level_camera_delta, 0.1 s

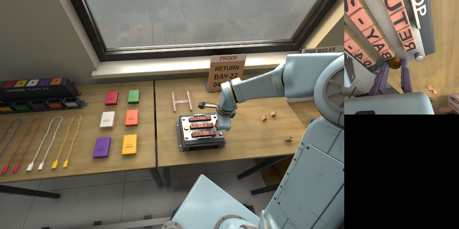R 210 544 336, 0 100 1, 11 -1 99, 27. Base. Camera 628, 0 82 57, 100 0 0

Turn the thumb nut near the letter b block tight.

R493500500500441500500 B500500500
